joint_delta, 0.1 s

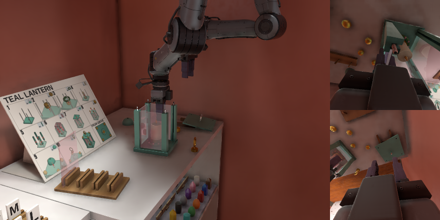R joints -24 -7 14 118 -15 -93 8, 280 -290 245, 0 0 -100, -16 -99 0, 40. L joints 8 -1 -51 67 -18 -72 -106, 305 -46 109, -1 1 -100, -9 100 1, 8. Torso joints 786. Base. Camera -208 1074 522, 39 -87 -30, -91 -40 0

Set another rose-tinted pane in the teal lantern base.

R500500500501500499500500 L500499502496499503498516 B500500500
